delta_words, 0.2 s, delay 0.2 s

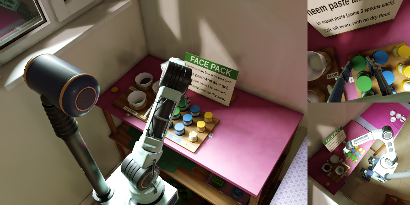R 4 1092 1032, 15 98 16, 78 -1 -63, 52. Base. Camera 1146, -10 72 69, 99 13 0

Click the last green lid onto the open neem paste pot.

R down 5 tipaway 0 close 10 B500500500
